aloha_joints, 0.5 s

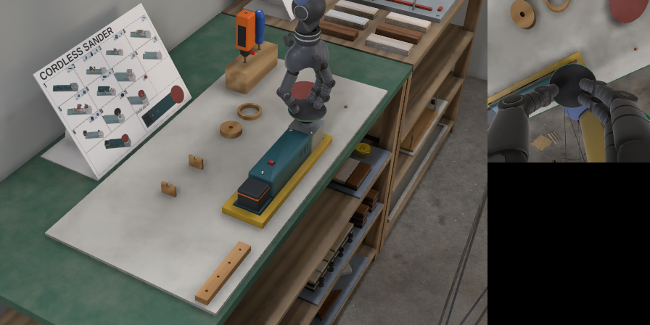R joints 89 53 -113 122 -71 -13 -63, 576 -300 153, -1 -2 -100, -76 -65 2, 36, tips 0 -30 177, 15 28 178, -15 29 178. Torso joints 928. Base. Camera 438 1167 1158, 15 -76 -63, -98 -19 0
[1.558, 0.923, -1.976, 2.134, -1.243, -0.224, -1.107, 0.24, 0.000, -0.030, 0.177, 0.015, 0.028, 0.178, -0.015, 0.029, 0.178, 0.928, 0.000, 0.000, 0.000]

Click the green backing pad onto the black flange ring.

[1.543, 0.916, -1.979, 2.117, -1.236, -0.226, -1.116, 0.24, 0.000, -0.030, 0.176, 0.015, 0.028, 0.178, -0.015, 0.029, 0.178, 0.928, 0.000, 0.000, -0.001]
